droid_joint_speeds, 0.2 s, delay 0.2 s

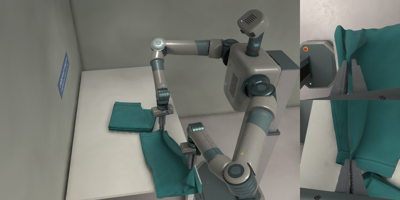R joints 88 20 -118 111 -103 65 -9, 495 -57 864, 0 0 -100, 97 23 0, 3. L joints 69 61 -97 139 64 -82 -2, 377 277 894, 0 0 -100, 99 12 0, 10. Torso joints 787. Base. Camera 653 1152 2007, -5 -80 -60, -100 7 -1

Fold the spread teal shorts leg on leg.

[-0.07, -0.01, -0.04, -0.02, -0.07, -0.03, -0.04, 0.99, -0.16, -0.04, -0.07, -0.04, -0.21, 0.07, 0.05, 0.96, 0.000, 0.000, 0.000, 0.00]
